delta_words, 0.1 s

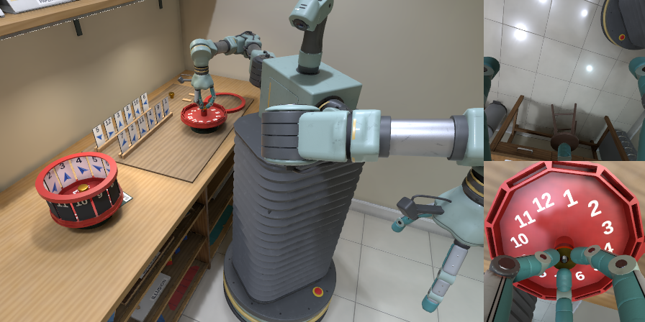R -150 640 1240, 1 100 0, 49 0 87, 16, tips 0 -15 145, 15 8 146, -15 8 146. L 329 419 295, 0 100 0, -43 0 90, 142, tips 0 82 147, 71 -41 147, -71 -41 147. Base. Camera 759, 2 61 79, 100 -3 0

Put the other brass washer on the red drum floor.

R down 7 tipaway 0 close 15t500506497i491495495m509495495 L right 0 B500500500
